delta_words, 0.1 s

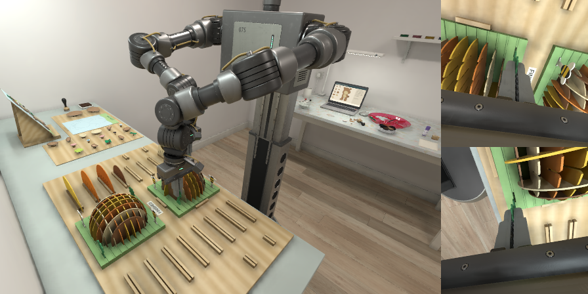R -110 510 794, 0 100 0, -69 0 -73, 2. L -116 511 575, 0 100 0, -69 0 -72, 2. Base. Camera 613, 3 50 87, 100 -5 0

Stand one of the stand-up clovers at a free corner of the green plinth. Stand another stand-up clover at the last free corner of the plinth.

R right 1 down 16 near 1 tipaway 0 close 2 L left 2 down 15 away 1 tipaway 0 close 2 B500500500
